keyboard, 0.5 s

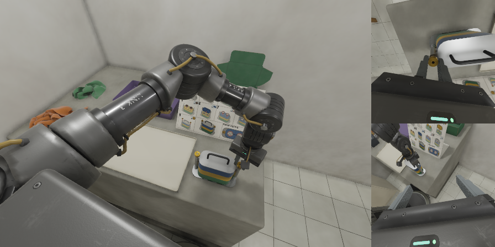R 446 284 132, -31 71 64, 90 0 43, 110. L 217 566 313, 0 100 0, -77 0 64, 23. Base. Camera 710, 0 73 69, 100 0 0

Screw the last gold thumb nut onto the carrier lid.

L> f6 e29 x6
